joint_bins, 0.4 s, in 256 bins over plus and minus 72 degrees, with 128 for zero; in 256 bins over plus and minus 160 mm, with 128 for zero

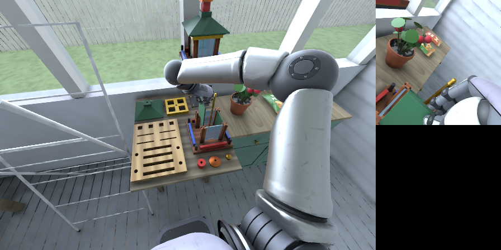R joints 132 26 45 92 -83 -97 147, 526 -197 1057, 16 -7 -98, -11 -99 5, 0, tips 13 33 104, 20 44 105, 6 44 105, -9 36 46. Torso joints 774. Base. Head -15 51. Camera 124 -22 1441, 61 -17 -78, -27 -96 0

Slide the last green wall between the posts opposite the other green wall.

119 129 126 132 122 135 136 0 128 128 128 128 128 128 128 128 128 128 128 128 127 128 128 128 128 128
